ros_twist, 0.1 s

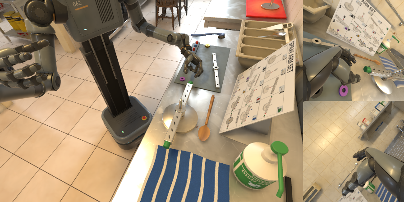R 546 -279 1349, 30 95 11, 93 -32 18, 96, tips 17 -13 122, 29 106 123, 6 107 125, -18 107 121. L 504 291 936, 49 -78 -39, -77 -60 22, 40, tips 17 -18 123, 26 -75 125, 6 -75 124, -13 -40 66. Base. Camera 955 -247 1529, -56 33 -76, 59 80 -9

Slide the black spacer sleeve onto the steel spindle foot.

right_twist: {linear: {x: 0.000, y: 0.000, z: 0.000}, angular: {x: 0.00, y: 0.00, z: 0.00}}
right_gripper: {position: 0.096}
right_thumb: {thumb_x: 0.000, thumb_y: 0.000, thumb_z: 0.000}
right_index: {index_x: 0.000, index_y: 0.000, index_z: 0.000}
right_middle: {middle_x: 0.000, middle_y: 0.000, middle_z: 0.000}
right_ring: {ring_x: 0.000, ring_y: 0.000, ring_z: 0.000}
left_twist: {linear: {x: -0.099, y: 0.059, z: 0.022}, angular: {x: 0.61, y: 0.29, z: 0.16}}
left_gripper: {position: 0.040}
left_thumb: {thumb_x: 0.000, thumb_y: 0.000, thumb_z: 0.000}
left_index: {index_x: 0.000, index_y: 0.000, index_z: 0.000}
left_middle: {middle_x: 0.000, middle_y: 0.000, middle_z: 0.000}
left_ring: {ring_x: 0.000, ring_y: 0.000, ring_z: 0.000}
cmd_vel: {linear: {x: 0.000, y: 0.000}, angular: {z: 0.00}}
